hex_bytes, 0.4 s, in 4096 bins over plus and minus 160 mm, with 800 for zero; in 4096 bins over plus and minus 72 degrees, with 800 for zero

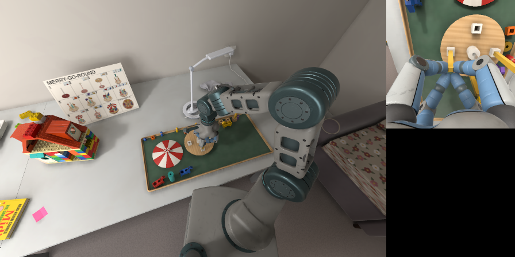R 63 649 382, 2 100 0, 43 0 90, 9, tips 0 -17 155, 17 0 156, 0 11 154, -11 0 153. Base. Head 8 55. Camera 1524, 0 82 57, 100 0 0

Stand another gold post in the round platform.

800800800800800800EA380679382488A82683B8008548187B0800819800800800800800
